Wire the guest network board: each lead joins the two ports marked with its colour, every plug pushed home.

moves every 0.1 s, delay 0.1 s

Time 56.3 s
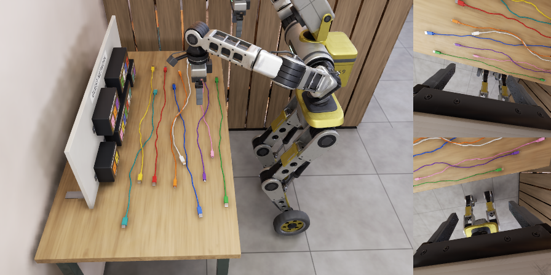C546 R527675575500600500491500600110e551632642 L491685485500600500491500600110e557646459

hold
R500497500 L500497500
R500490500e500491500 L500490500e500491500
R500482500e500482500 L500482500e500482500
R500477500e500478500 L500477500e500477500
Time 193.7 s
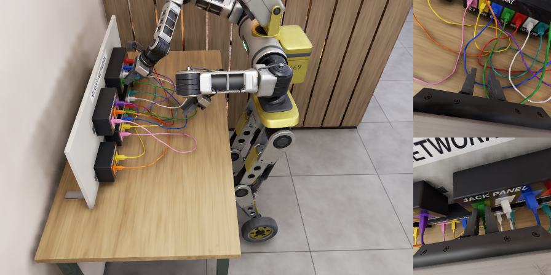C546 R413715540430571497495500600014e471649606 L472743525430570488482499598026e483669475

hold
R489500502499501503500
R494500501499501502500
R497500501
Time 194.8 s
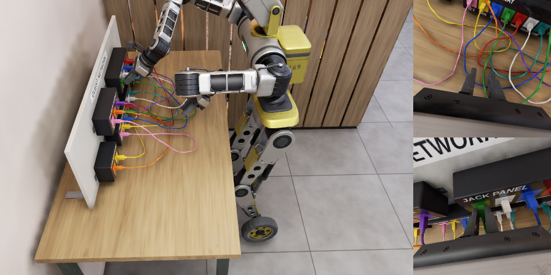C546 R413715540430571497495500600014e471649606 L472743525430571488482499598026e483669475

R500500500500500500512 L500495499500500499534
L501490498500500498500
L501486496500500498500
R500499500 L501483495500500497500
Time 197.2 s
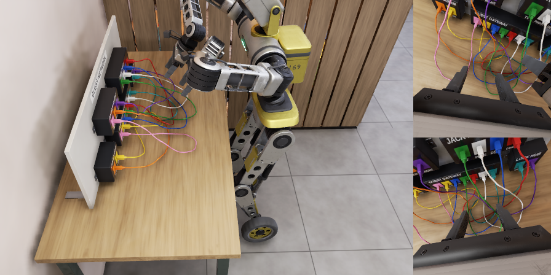C546 R455710549443582498496500600060e478638616 L473710519444582490482500598060e496646456

hold
hold
hold
hold
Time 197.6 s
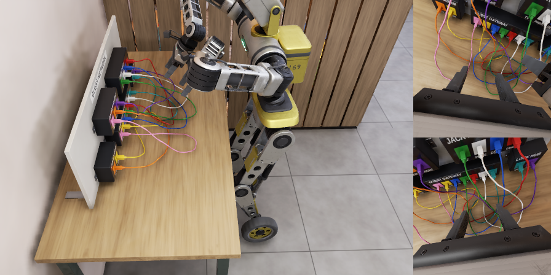C546 R455710549443582498496500600060e478638616 L473710519444582490482500598060e496646456

done
